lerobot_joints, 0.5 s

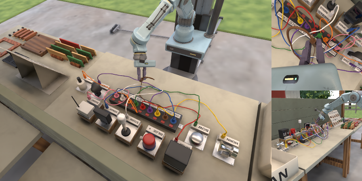R joints -7 44 -22 72 -105 -48 -82, 789 12 198, 62 31 -72, 67 -68 28, 15. Torso joints 453. Camera 1246 317 768, -51 -38 -77, -51 86 -9
{"j1.pos": -7.5, "j2.pos": 44.1, "j3.pos": -22.2, "j4.pos": 72.3, "j5.pos": -105.5, "j6.pos": -47.9, "j7.pos": -82.2, "grip.pos": 21, "t1.pos": 452.7}

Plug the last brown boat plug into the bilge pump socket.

{"j1.pos": -12.2, "j2.pos": 56.1, "j3.pos": -22.1, "j4.pos": 51.7, "j5.pos": -100.4, "j6.pos": -37.3, "j7.pos": -63.4, "grip.pos": 0, "t1.pos": 452.7}
